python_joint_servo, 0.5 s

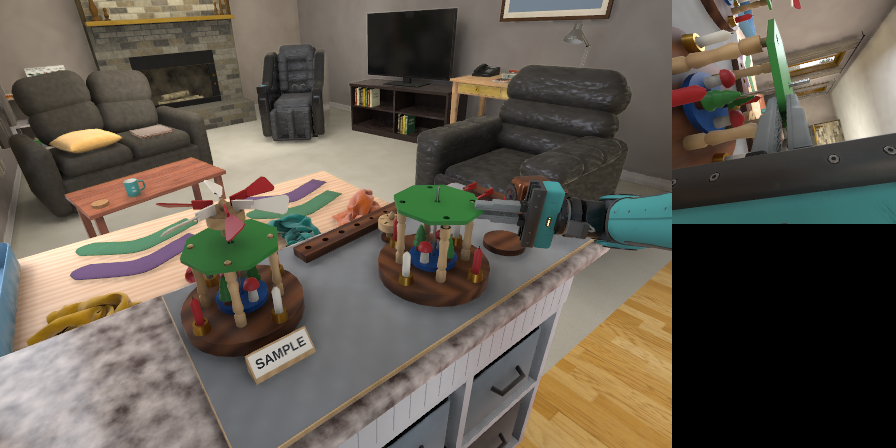R joints 68 -5 122 88 97 -27, 445 -353 1029, 87 50 2, -2 -1 100, 7. Camera 177 256 1350, 64 -60 -48, -70 -71 -5
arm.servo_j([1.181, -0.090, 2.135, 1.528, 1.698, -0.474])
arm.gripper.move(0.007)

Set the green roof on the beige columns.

arm.servo_j([1.181, -0.091, 2.136, 1.518, 1.693, -0.476])
arm.gripper.move(0.000)
